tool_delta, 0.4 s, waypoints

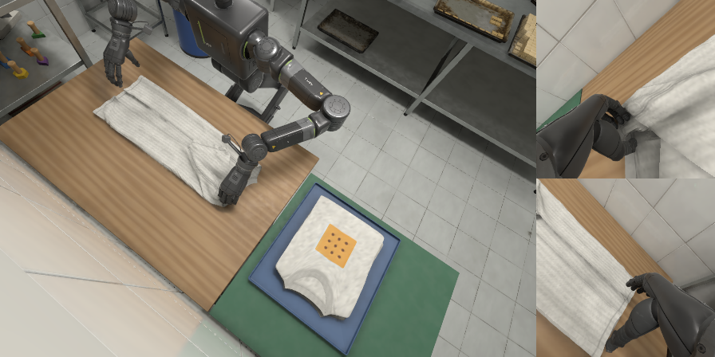R -451 839 801, 0 100 0, -40 0 -92, 96, tips 15 -12 123, 21 106 124, 4 106 125, -13 106 122, -27 101 104. L -35 930 360, -2 100 -3, 58 4 81, 35, tips 15 -22 124, 21 -72 125, 4 -72 125, -13 -67 121, -28 -69 109. Base. Camera 945, 10 91 41, 99 -11 0

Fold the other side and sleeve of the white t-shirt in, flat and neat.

R500500500t500500500i500499500m500500500r500500500l499503499 L500497503500500500541t500524501i500476501m500478501r500475501l500476498 B500500500
